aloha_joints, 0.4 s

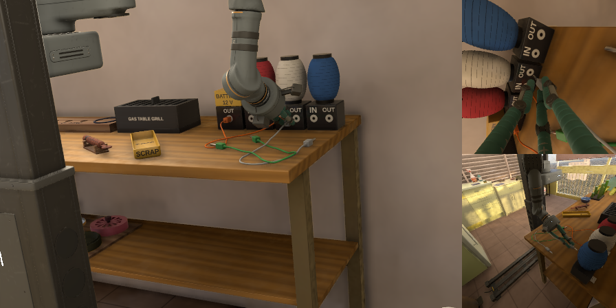R joints 70 -31 86 104 -14 -81 -134, 586 -324 832, 87 1 -49, -24 -87 -44, 19. Torso joints 852. Base. Camera -820 -916 1127, 85 47 -24, 46 -88 -10
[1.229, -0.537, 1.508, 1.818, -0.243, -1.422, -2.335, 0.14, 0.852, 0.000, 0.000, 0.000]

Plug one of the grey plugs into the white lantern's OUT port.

[1.207, -0.533, 1.511, 1.778, -0.255, -1.383, -2.322, 0.00, 0.852, 0.000, 0.000, 0.000]
